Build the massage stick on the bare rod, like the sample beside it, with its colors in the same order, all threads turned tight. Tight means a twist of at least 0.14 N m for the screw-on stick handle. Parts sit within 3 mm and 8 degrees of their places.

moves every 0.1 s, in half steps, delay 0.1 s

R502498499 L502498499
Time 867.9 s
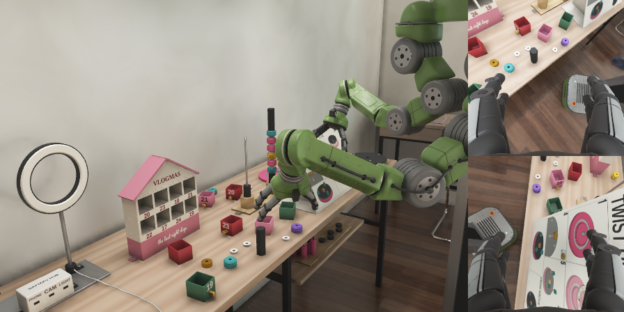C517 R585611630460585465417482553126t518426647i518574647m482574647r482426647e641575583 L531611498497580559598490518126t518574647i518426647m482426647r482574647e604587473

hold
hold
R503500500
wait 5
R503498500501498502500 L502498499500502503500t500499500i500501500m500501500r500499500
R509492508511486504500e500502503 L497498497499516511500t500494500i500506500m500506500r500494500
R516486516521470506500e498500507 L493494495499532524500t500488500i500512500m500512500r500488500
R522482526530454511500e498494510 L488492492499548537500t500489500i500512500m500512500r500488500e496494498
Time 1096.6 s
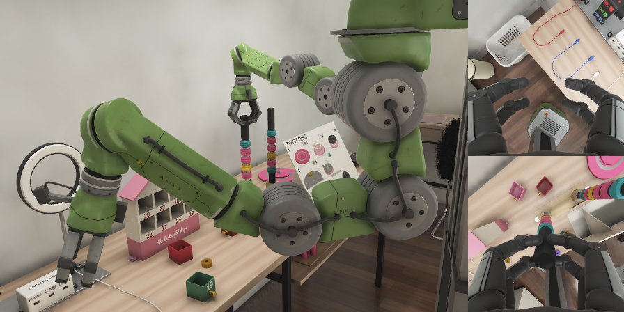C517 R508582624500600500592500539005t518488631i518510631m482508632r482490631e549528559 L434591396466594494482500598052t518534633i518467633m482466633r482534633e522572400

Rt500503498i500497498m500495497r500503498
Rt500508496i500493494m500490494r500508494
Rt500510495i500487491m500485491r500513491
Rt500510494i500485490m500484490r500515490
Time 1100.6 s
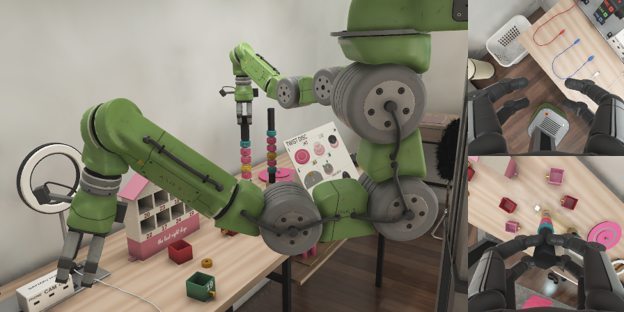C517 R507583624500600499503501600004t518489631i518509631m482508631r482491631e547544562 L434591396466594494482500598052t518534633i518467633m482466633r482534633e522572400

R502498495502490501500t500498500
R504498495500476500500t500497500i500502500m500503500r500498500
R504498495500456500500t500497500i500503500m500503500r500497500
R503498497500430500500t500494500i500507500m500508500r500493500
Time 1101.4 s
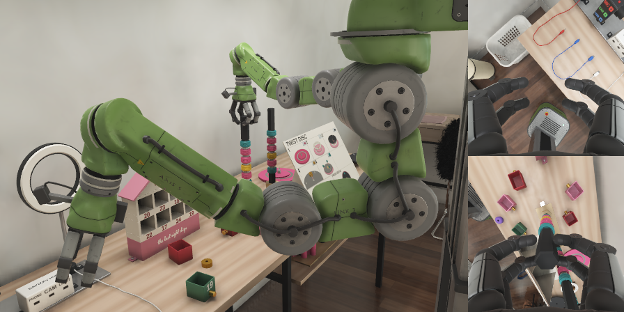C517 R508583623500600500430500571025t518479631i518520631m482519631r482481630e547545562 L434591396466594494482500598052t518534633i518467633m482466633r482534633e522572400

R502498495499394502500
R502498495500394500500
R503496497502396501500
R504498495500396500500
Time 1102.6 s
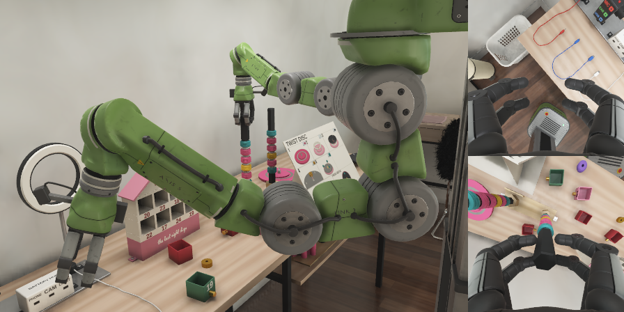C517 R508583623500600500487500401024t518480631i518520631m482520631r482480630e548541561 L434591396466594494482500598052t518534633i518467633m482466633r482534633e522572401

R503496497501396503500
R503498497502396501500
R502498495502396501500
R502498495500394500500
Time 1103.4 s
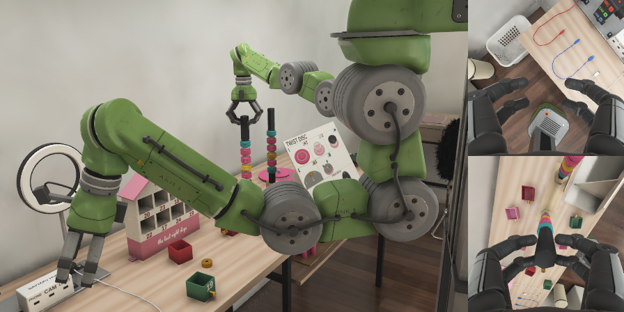C517 R508583623500600500599500485024t518480631i518520631m482520631r482480630e549533559 L434591396466594494482500598052t518534633i518467633m482466633r482534633e522572400

R502496496500402500500e497502503 Le497496501
R502498496500438500500
hold
hold
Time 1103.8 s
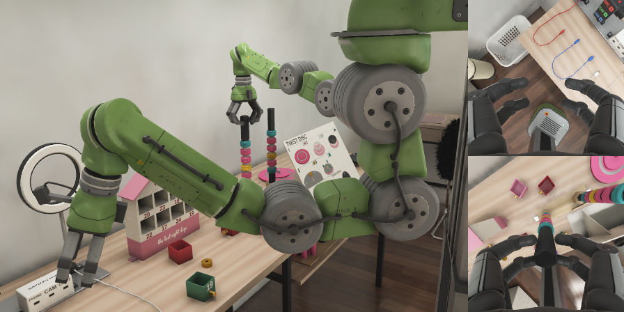C517 R508583623500600500588500548024t518480631i518520631m482520631r482480630e549534559 L434591396466594494482500598052t518534633i518467633m482466633r482534633e522571400

hold
Rt500503500i500497500m500497500r500503500
Rt500505500i500494500m500494500r500505500
Rt500505500
Ri500494499m500494499r500505500
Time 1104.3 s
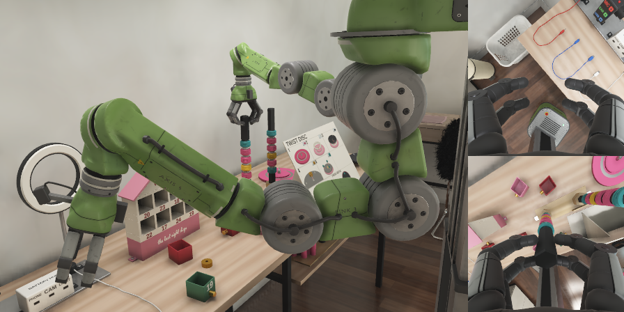C517 R508583623500600500587500549019t518483631i518518631m482517631r482483630e549533559 L434591396466594494482500598052t518534633i518467633m482466633r482534633e522571401

Rt500503500i500494499m500494499r500505500
Rt500503500i500495500m500495500r500505500
Rt500503500i500495500m500495500r500505500
Rt500504500i500495500m500495500r500505500
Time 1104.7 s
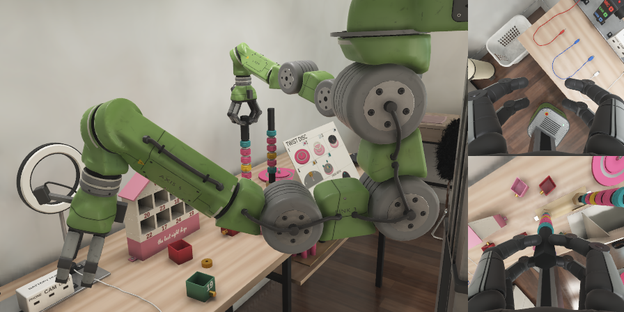C517 R508583623500600500587500549008t518487631i518511631m482510630r482488631e549533559 L434591396466594494482500598052t518534633i518467633m482466633r482534633e522571401

Rt500502500i500495500m500495500r500505500
Rt500499500i500495500m500500499r500506500
Rt500503497i500494496m500494496r500505496
Rt500508494i500489492m500489492r500510492
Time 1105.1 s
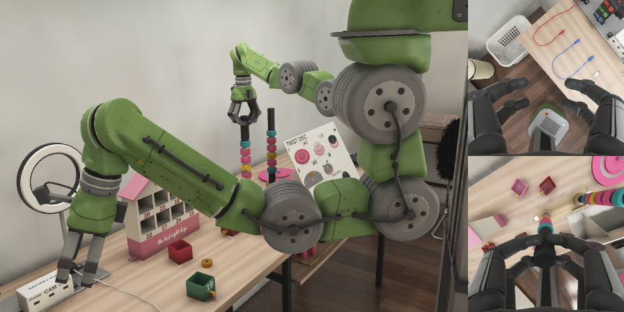C517 R508583623500600500587500549004t518488632i518509632m482508632r482491632e549533559 L434591396466594494482500598052t518534633i518467633m482466633r482534633e522571401

R503500497500504500500t500510493i500486489m500485490r500514489
R503498497500524500500t500510494
R502498496500550500500m500486491
R502498496500578500500
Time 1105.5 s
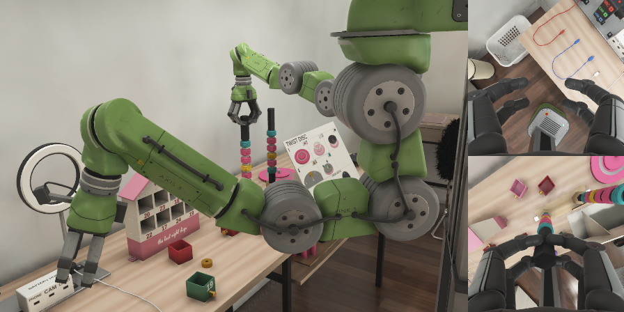C517 R508583623500600500593500538003t519489630i518508631m482508630r482491631e549534560 L434591396466594494482500598052t518534633i518467633m482466633r482534633e522571400

R502498496500598500500
R502498496500604500500
R502498496500606500500
R502498496500606500500
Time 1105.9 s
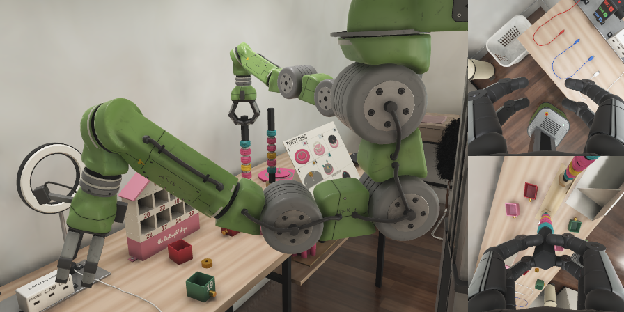C517 R508583623500600499595500468003t519489630i518508631m482508630r482491631e548538560 L434591396466594494482500598052t518534633i518467633m482466633r482534633e522571401

R504498495500606500500
R502498495500606500500
R502498496500606500500
R502498496500608500500
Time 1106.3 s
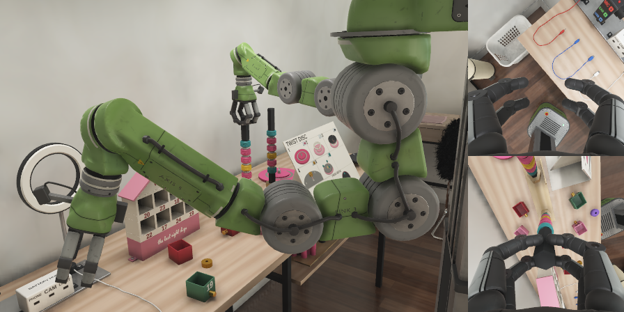C517 R508583623499600500544500410003t519489630i518508631m482508630r482491631e548542561 L434591396466594494482500598052t518534633i518467633m482466633r482534633e522571401

R503498497498606499500
R503498497498606499500
R503498497500606500500
R504498495500606500500
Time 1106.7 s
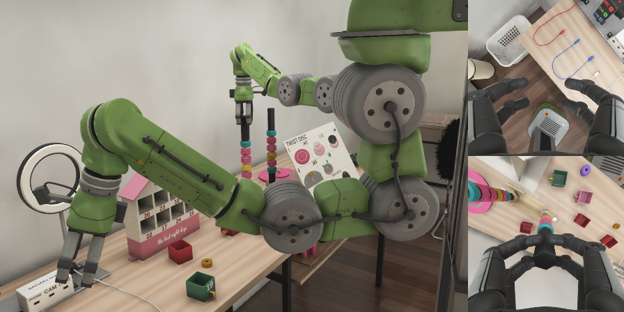C517 R507583623500600500468500405003t519489630i518508631m482508630r482491631e548544562 L434591396466594494482500598052t518534633i518467633m482466633r482534633e522571400

R504498495498606499500
R502498495498606499500
R504498495501608498500
R504498495500606500500
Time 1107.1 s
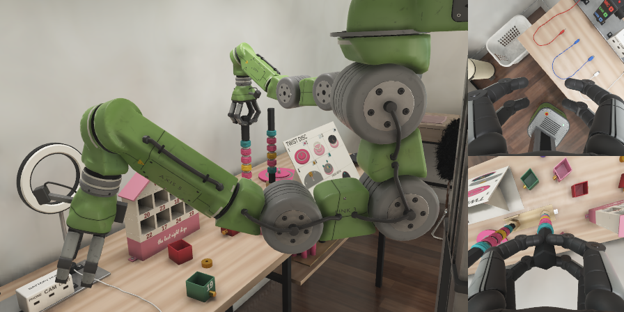C517 R507583623500600500415499447003t519489631i518508631m482508630r482491631e548545562 L434591396466594494482500598052t518534633i518467633m482466633r482534633e522571400

R502498495498606499500
R502498495498606499500
R502498495500606500500
R502498495500606500500
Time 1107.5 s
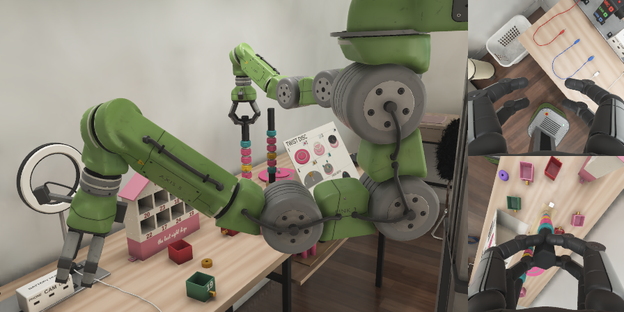C517 R508583623500600500405500532003t519489631i518508631m482508630r482491631e547545562 L434591396466594494482500598052t518534633i518467633m482466633r482534633e522571401

R502498495500608500500
R502498495500606500500
R502498496500606500500
R502498496500606500500
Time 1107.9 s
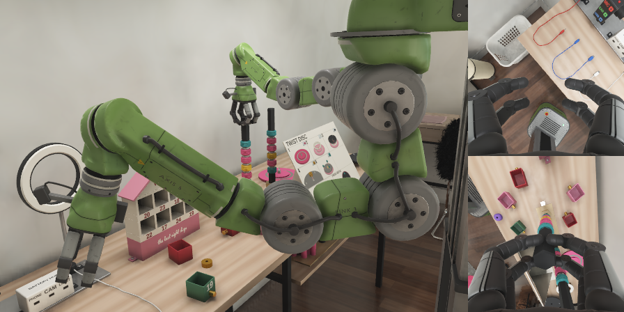C517 R508583623500600500448500585003t519489631i518508631m482508630r482491631e547546562 L434591396466594494482500598052t518534633i518467633m482466633r482534633e522571401

R504498495500600500500
R504498495500562500500t500509495i500485489m500486493
R503498497500524500500
hold
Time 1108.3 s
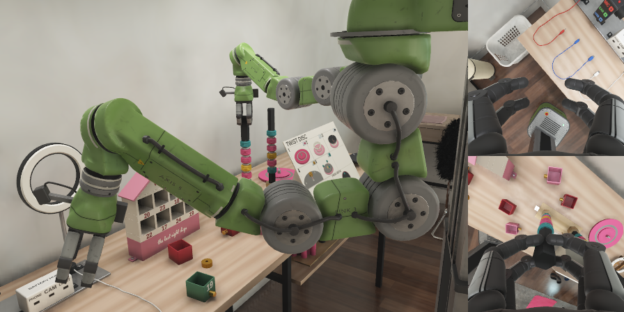C517 R508583623500600500512500599003t519489631i518508631m482508630r482491631e547545562 L434591396466594494482500598052t518534633i518467633m482466633r482534633e522571401

R502498495
hold
hold
R502498495500496500500t500506496i500488492m500490494r500512492
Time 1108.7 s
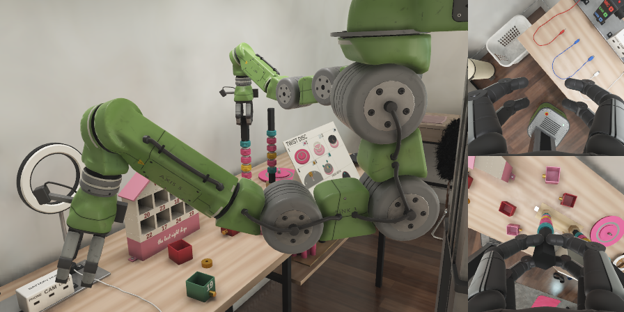C517 R508583623500600500512500599002t519490631i518508631m482508630r482491631e547545562 L434591396466594494482500598052t518534633i518467633m482466633r482534633e522571401

R502498495500494500500t500502499i500496498m500496499r500504498
R502498496499494502500t500499500i500501500m500501500r500499500
R502498496499490502500t500498500r500499500
R504498495502476501500t500497500i500502500m500503500r500498500
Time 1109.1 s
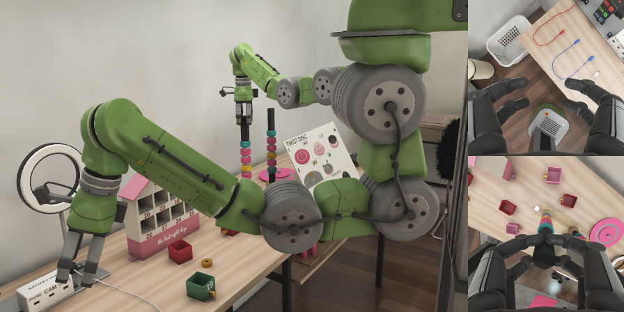C517 R507583623500600499509501600003t519489631i518508631m482507630r482491631e547545562 L434591396466594494482500598052t518534633i518467633m482466633r482534633e522571401

R504498495502458501500t500497500i500503500m500503500r500497500
R502498496500430500500t500495500i500507500m500508500r500493500
R502496496500408500500t500493500i500512499m500510500r500490499
R502496495502398501500i500508499r500493499
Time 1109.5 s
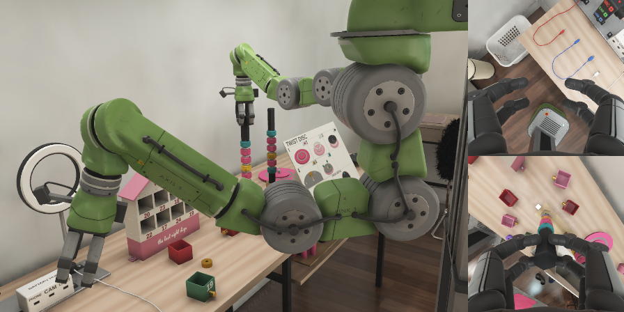C517 R508583623500600500477500597011t519485631i518512631m482511630r482487631e547545562 L434591396466594494482500598052t518534633i518467633m482466633r482534633e522571400

R502496495502396501500r500496500
R504498495500396500500
R504498495500396500500t499500500
R502498496500394500500i500499500
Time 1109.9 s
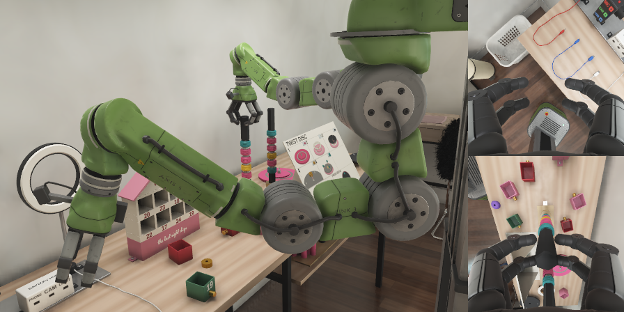C517 R508583623500600500411500546025t519480631i518520631m482519630r482480631e548545562 L434591396466594494482500598052t518534633i518467633m482466633r482534633e522571401

R502496496500396500500
R502496496500396500500
R504498495500396500500
R504498495502396501500
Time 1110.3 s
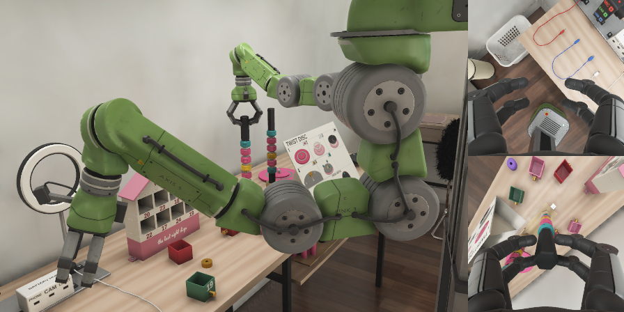C517 R507583623500600499404500471023t518480631i518519630m482520630r482480631e548543562 L434591396466594494482500598052t518534633i518467633m482466633r482534633e522571401

R502498495502396501500
R502498495500396500500
R502496496500394500500
R502498496500396500500
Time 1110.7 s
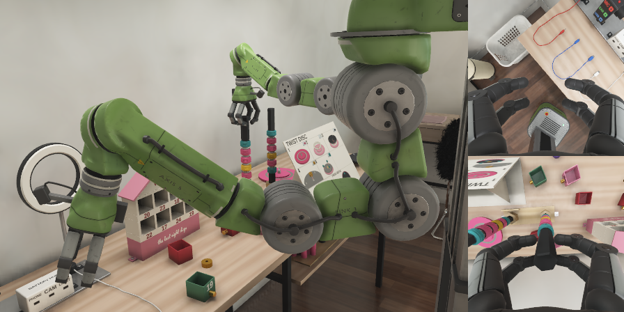C517 R508583623500600500452500412023t518480631i518519630m482520630r482480631e548541561 L434591396466594494482500598052t518534633i518467633m482466633r482534633e522571401

R502498496500396500500
R502496496502396501500
R503496497501396503500
R502498495499396502500
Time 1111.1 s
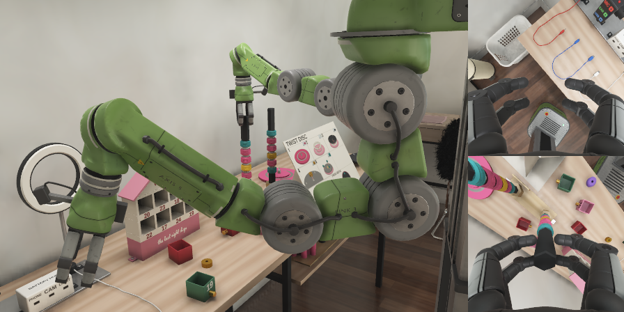C517 R508583623500600500517500402023t518480631i518519630m482520630r482480631e548539560 L434591396466594494482500598052t518534633i518467633m482466633r482534633e522571401

R503498497500396500500
R502498496502396501500
R502496496502396501500
R502498496502394501500
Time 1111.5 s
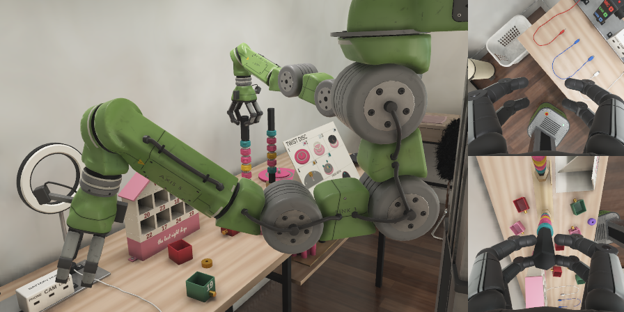C517 R508583623500600499581500441023t518480631i518519630m482520630r482480631e549535560 L434591396466594494482500598052t518534633i518467633m482466633r482534633e522571401

R502496496502396501500
R503498497500396500500
R503496497500404500500
R502498496500440500500
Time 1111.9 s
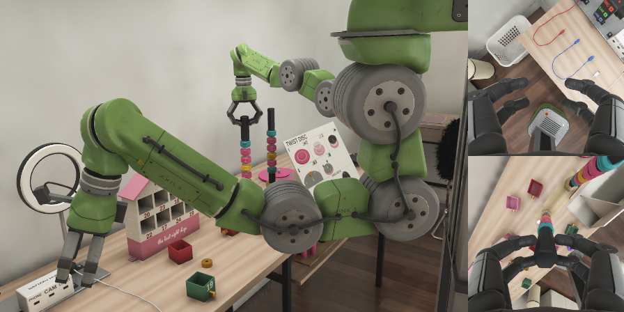C517 R508583623500600500597500524023t518480631i518519630m482520630r482480631e549529559 L434591396466594494482500598052t518534633i518467633m482466633r482534633e522571401

R502498496500478500500
Re497552507
hold
Rt500503500i500497500m500497500r500503500
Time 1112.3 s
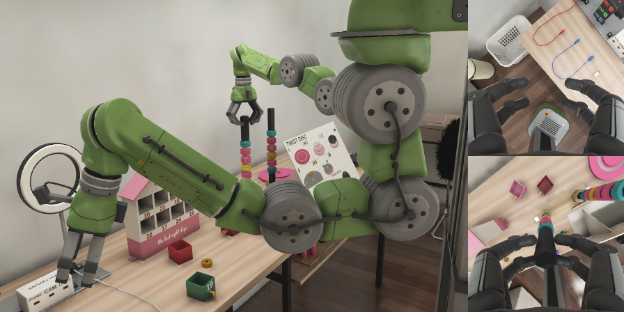C517 R508583623500600499591500542023t518480631i518519630m482520630r482480631e549528559 L434591396466594494482500598052t518534633i518467633m482466633r482534633e522571401

Rt500505500i500495500m500495500r500505500
Ri500495500r500505500
Rt500504500i500495500m500495500r500505500
Rt500503500i500495500m500495500r500505500
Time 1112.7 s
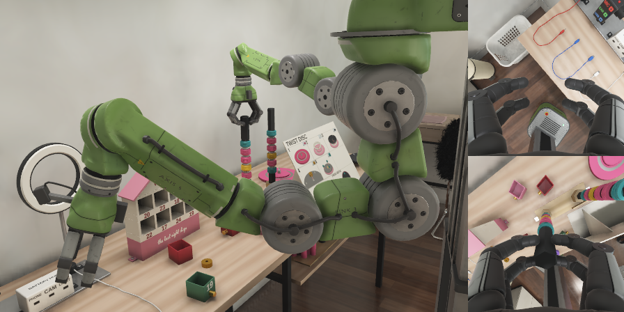C517 R508583623500600499591500541013t518485631i518514631m482515630r482485631e549528559 L434591396466594494482500598052t518534633i518467633m482466633r482534633e522571401

Rt500503500i500495500m500495500r500505500
Rt500503500i500495500m500495500r500505500
Rt500504500i500495500m500495500r500505500
Rt500504500i500495500m500495500r500506500
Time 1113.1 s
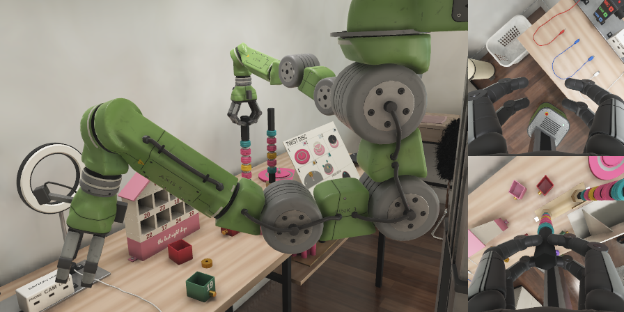C517 R508583623500600499591500541005t518489631i518509631m482509631r482490631e549528559 L434591396466594494482500598052t518534633i518467633m482466633r482534633e522571401

Rt500500499i500497499m500499499r500503499
Rt500503497i500494496m500494496r500506496
Rt500507494i500489492m500489492r500511492
R502498496502504501500t500510494i500486490m500485490r500514490
